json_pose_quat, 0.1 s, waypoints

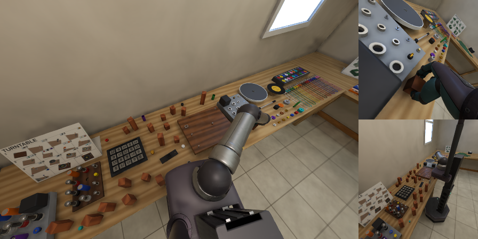R 414 -637 49, 0 0 -100, 44 -90 0, 35, tips 15 20 125, 24 70 126, 6 70 126, -10 40 63, -21 39 57. Base. Camera 13 134 926, 56 -13 -82, -23 -97 0
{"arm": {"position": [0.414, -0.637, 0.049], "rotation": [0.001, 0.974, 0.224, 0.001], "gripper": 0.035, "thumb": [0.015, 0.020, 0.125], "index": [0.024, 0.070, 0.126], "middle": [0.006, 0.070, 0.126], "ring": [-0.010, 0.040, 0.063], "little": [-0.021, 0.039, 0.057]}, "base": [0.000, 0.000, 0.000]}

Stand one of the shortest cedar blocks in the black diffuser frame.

{"arm": {"position": [0.414, -0.637, 0.056], "gripper": 0.020, "thumb": [0.016, 0.040, 0.119], "index": [0.023, 0.059, 0.123], "middle": [0.006, 0.059, 0.122], "ring": [-0.010, 0.040, 0.061], "little": [-0.020, 0.040, 0.054]}}
